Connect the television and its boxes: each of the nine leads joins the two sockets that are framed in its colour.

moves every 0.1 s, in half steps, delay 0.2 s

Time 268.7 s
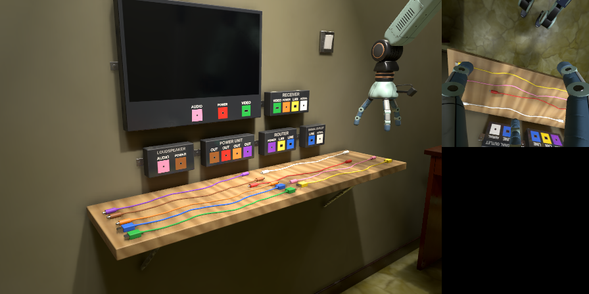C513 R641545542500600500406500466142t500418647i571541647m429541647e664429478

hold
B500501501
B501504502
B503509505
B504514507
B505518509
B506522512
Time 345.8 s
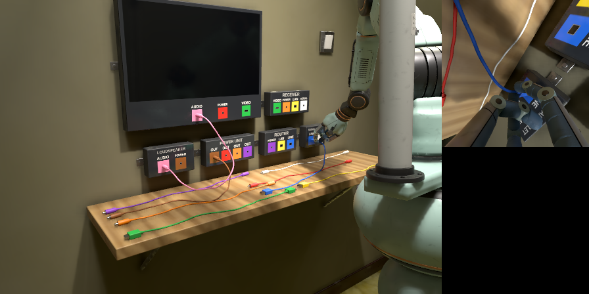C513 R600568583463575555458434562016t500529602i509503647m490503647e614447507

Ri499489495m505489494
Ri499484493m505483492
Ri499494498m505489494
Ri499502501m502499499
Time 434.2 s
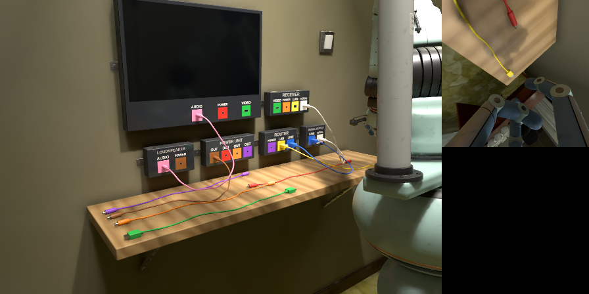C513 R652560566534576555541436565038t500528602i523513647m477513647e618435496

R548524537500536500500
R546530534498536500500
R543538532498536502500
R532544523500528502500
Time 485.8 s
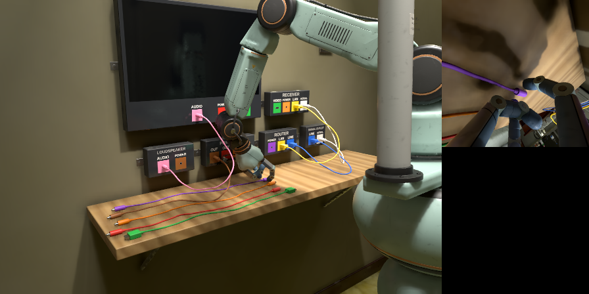C513 R534589524546582535565442550037t500528602i523510642m476511643e540461481

Ri498500501
hold
hold
R496500498
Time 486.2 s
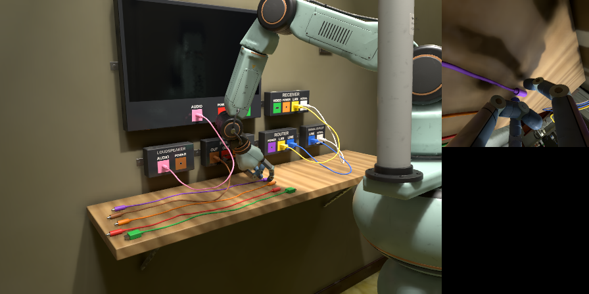C513 R534589524546582535565442550034t500528602i521512646m480512646e540461481

R494500497
R491500495
R493500495
R496500496
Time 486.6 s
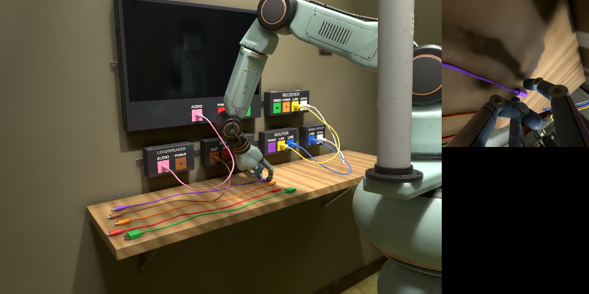C513 R534589524546582535565442550034t500528602i520512647m480511647e540461480

hold
hold
hold
Ri486492498m514492498
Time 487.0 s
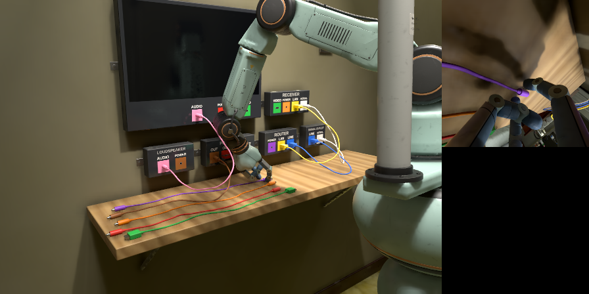C513 R533589523546582535565442550034t500528602i520512647m480511647e539462480

Ri481489492m519489492
Ri481489491m519489491
Ri480489486m519489487
Ri480490484m520490484
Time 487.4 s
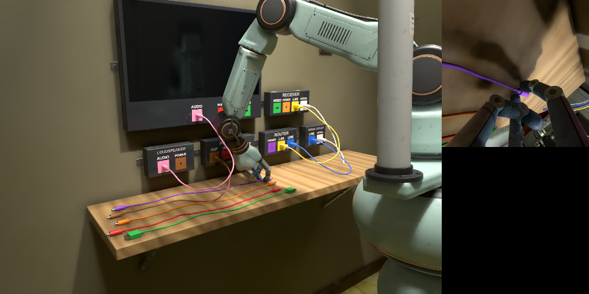C513 R533589523546582535565442550019t500528602i511506645m490506645e539462480

Ri480493485m520492485
Ri481496487m519495487
Rm519498488
hold
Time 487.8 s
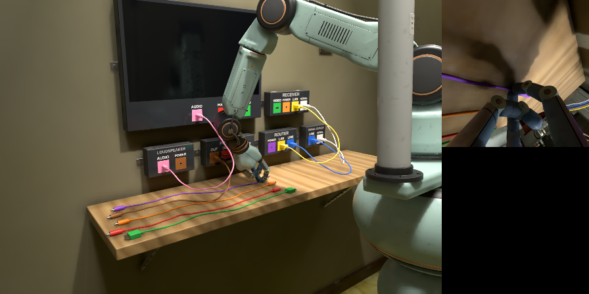C513 R533588523546582535565442550013t500528602i507498641m493498641e539462480

hold
Ri509506499m490506499
Ri510506499
Ri510506499m490506499
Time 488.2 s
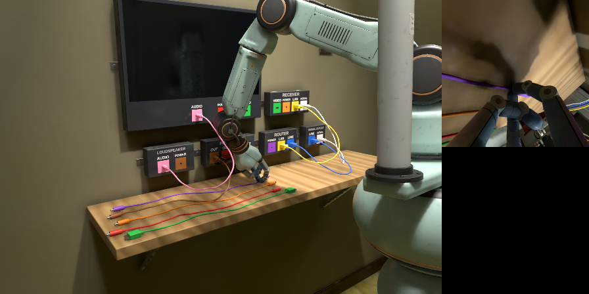C513 R533588523546582535565442550013t500528602i507499641m493498641e539462480

Ri515509503m485509503
Ri508507505m492507505
Ri503505506m497506506
Ri498503504m502503504
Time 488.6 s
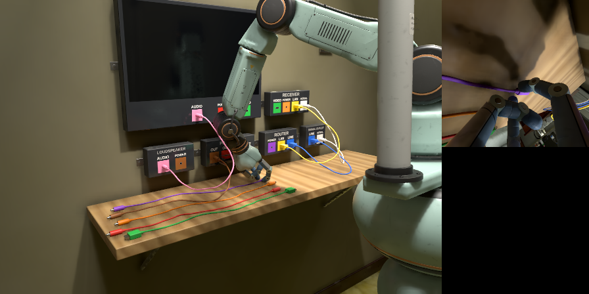C513 R533589523546582535565442550028t500528602i518505640m482505640e539462480

Ri497501502m503501502
Rm502500501
Ri499500501
hold
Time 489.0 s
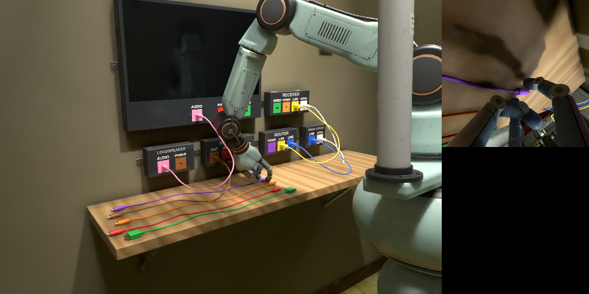C513 R533589523546582535565442550035t500528602i521511646m479511646e539462480

hold
R496500498
R494500497
hold
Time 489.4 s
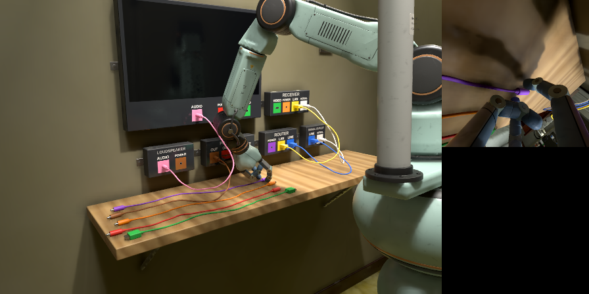C513 R533589523546582535565442550034t500528602i520511647m480511647e539462480

hold
hold
Ri486492498m514492498
Ri481489492m519490492
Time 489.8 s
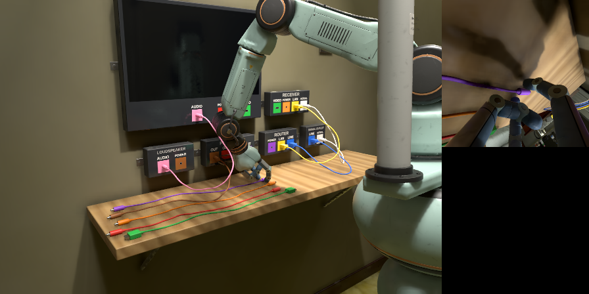C513 R532589522546582535565443550034t500528602i520511647m480511647e539462479

Ri480489491m519489491
Ri480488485m519489487
Ri479490485m521491485
R498502500i481493486m520494486
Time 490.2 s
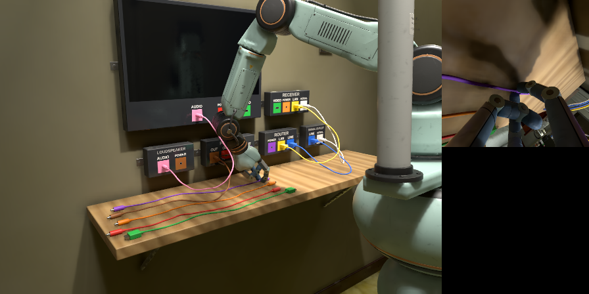C513 R532589522546582535565442550018t500528602i510504644m490504644e539462479

Ri483497490m518497489
Rm517498490
hold
hold
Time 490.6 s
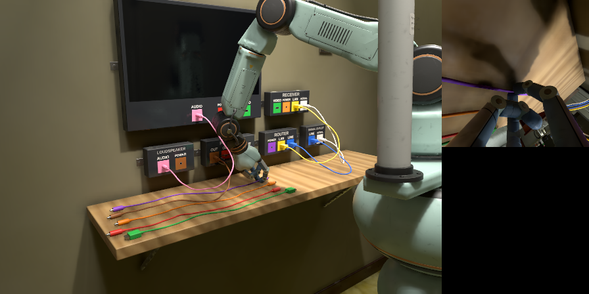C513 R532589522546582535565442550013t500528602i508500642m492499641e539462479

hold
hold
hold
R504476504
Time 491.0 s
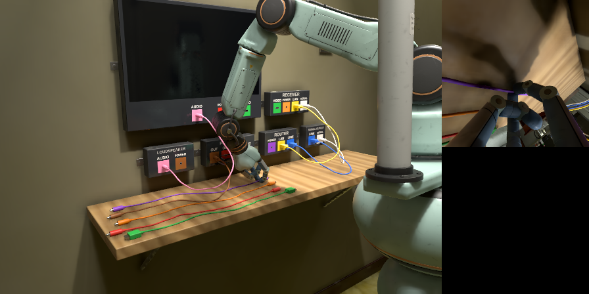C513 R532589522546582535565442550014t500528602i508500642m492499642e539462479

R513448509502500498500
R528424515504500496500
R542414522505498493500
R551412525505498493500
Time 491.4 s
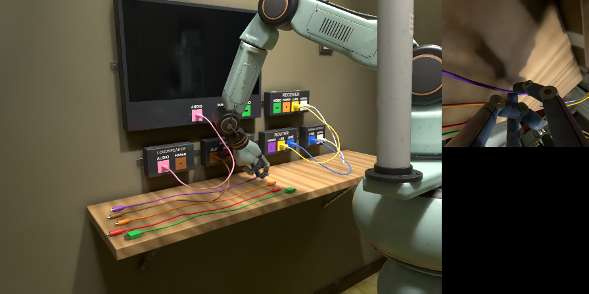C513 R533583523546581535564442550014t500528602i508500642m492499642e541457479

R557414528503498494500
R561420532503498494500
R566424534503498494500
R568430533505498493500
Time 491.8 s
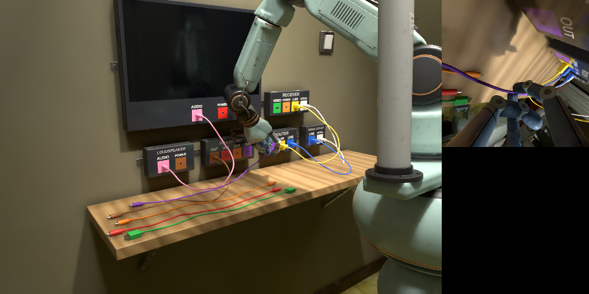C513 R544564529549578539561438549014t500528602i508500642m492499642e552443477

R572430535505498493500
R576434539505498493500
R578440540504496496500
R578446540504496496500
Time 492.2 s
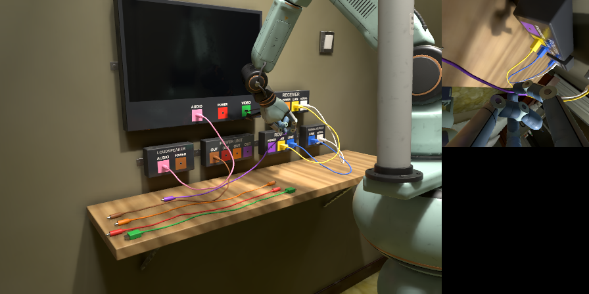C513 R559548536551575542558434548014t500528602i508500642m492499641e565431475

R579448542505496493500
R583452544505492493500
R587456546505488493500
R587464544506480495500
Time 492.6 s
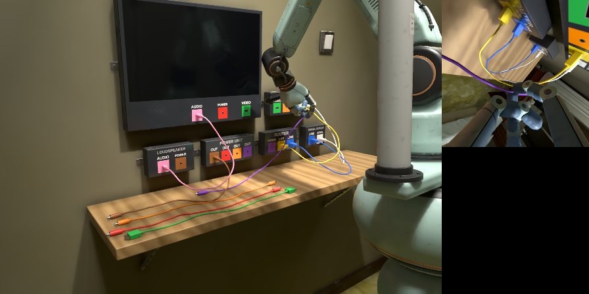C513 R577535545552572546554431548014t500528602i508500642m492499641e578424473

R583470542506472495500
R565478532506468495500
R548486521504466498500
R533492513502464498500
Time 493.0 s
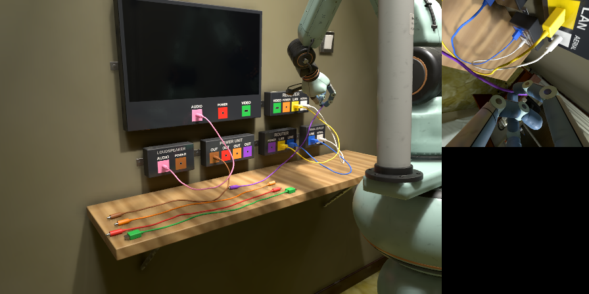C513 R596527555547568556544427552014t500528602i508500642m492499641e590418469

R523494508502462500500
R517498504502462500500
R512500501502464500500
R506500499502466500500
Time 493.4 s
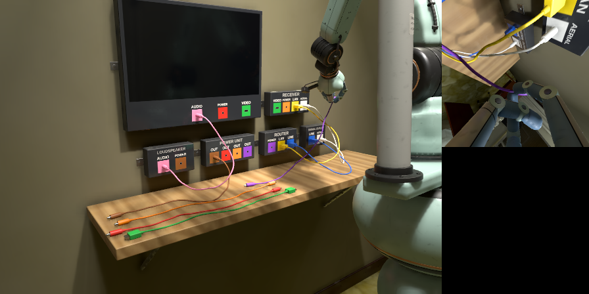C513 R604524559531566568527425561014t500528602i508500642m492499641e597415465

R502500498500468500500
R500502498500470500500
R500502498500470500500
R495504494500470500500
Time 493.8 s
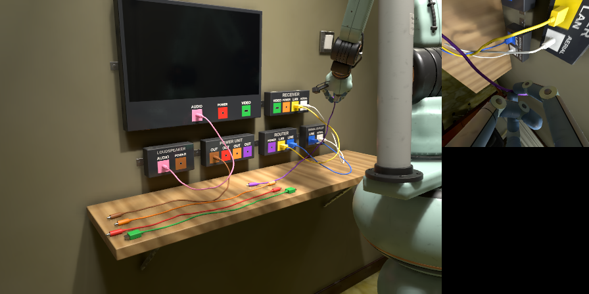C513 R605525559513566574511425565014t500528602i508500642m492499641e601413462

R493504495500470500500
R489506493500468500500
R485508491500466500500
R481510488500462500500
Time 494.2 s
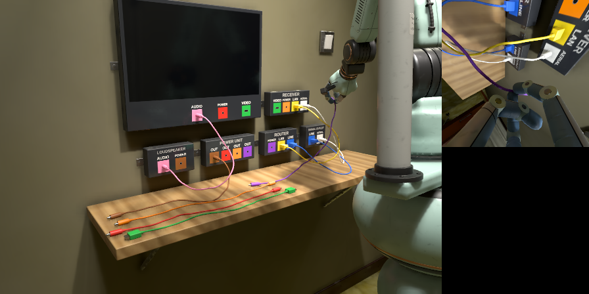C513 R604525558496566575497425566014t500528602i508500642m492499641e604413462

R476512484498462500500
R466516479498462500500
R458520478498462498500
R447526473496462498500
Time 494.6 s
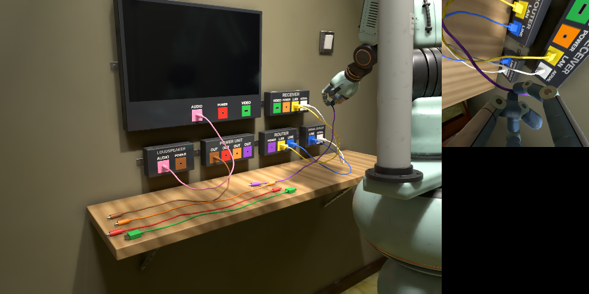C513 R600528555477566571479425563013t500528602i508500642m492499641e607414464

R434532466496462498500
R424544463496468496500
R422554464493478495500
R426566465491486495500
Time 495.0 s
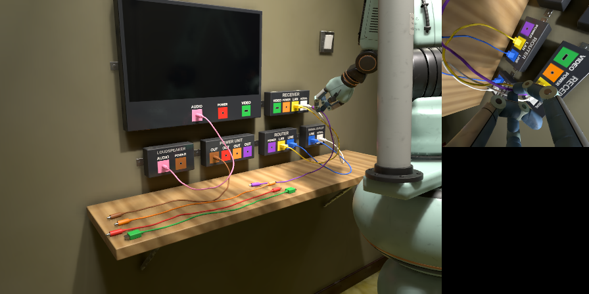C513 R587533549459568560461427556014t500528602i508500642m492499641e607416468

R435574470491494493500
R444584479489504493500
R447592489489510491500
R449588513489514491500
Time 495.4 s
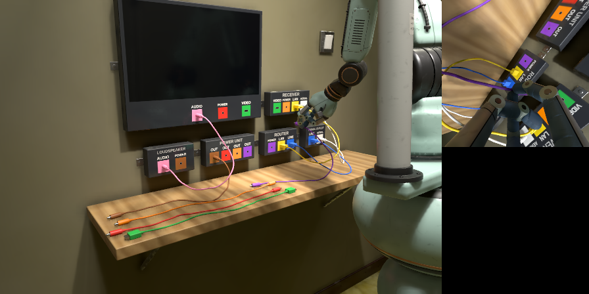C513 R571547542456574551452432555014t500528602i508500642m492499641e600421478

R447578531489516493500
R456548539494510497500
R468520537498506498500
R484504524
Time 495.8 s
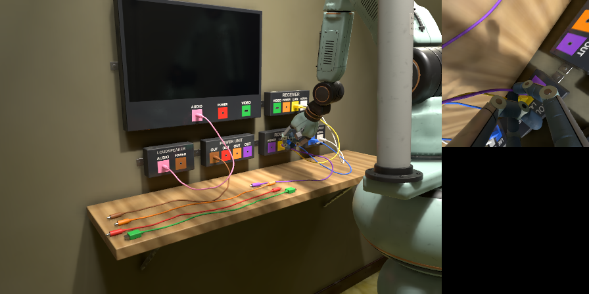C513 R560566544465580549454440565014t500528602i508500642m492499641e587433491

hold
hold
R500500500
hold
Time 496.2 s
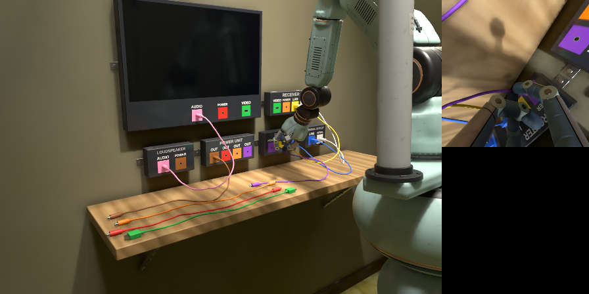C513 R556569549467581549455441567014t500528602i508500642m492499641e584436493

hold
R498502502
R497504506
R495504507
